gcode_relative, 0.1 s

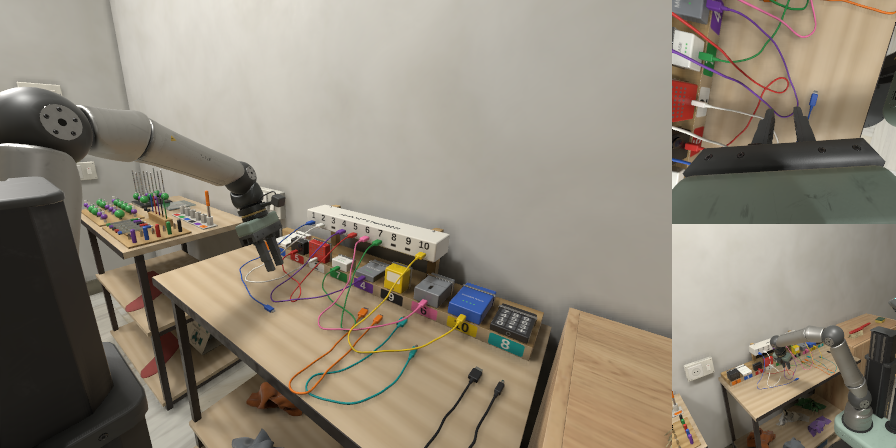R 166 -453 92, -36 -12 -93, -32 95 0, 27. Base. Camera -393 -30 423, 62 -72 -31, -76 -65 2

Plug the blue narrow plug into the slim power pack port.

G91 G1 X-5.0 Y11.5 Z-6.3 A0.0 B0.0 C-4.2 S26.8
